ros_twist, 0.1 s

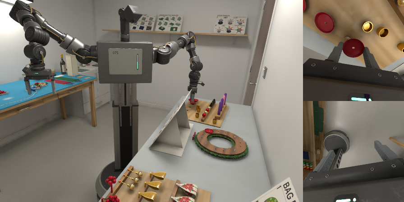R 344 -452 314, 0 0 -100, 0 -100 0, 110. L -84 571 91, 0 0 -100, 98 -18 0, 56. Base. Camera 1397 -44 645, -92 16 -35, 16 99 3

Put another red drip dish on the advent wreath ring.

right_twist: {linear: {x: 0.000, y: 0.000, z: 0.000}, angular: {x: 0.00, y: 0.00, z: 0.00}}
right_gripper: {position: 0.110}
left_twist: {linear: {x: 0.212, y: 0.003, z: 0.095}, angular: {x: 0.00, y: 0.00, z: 0.00}}
left_gripper: {position: 0.046}
cmd_vel: {linear: {x: 0.000, y: 0.000}, angular: {z: 0.00}}
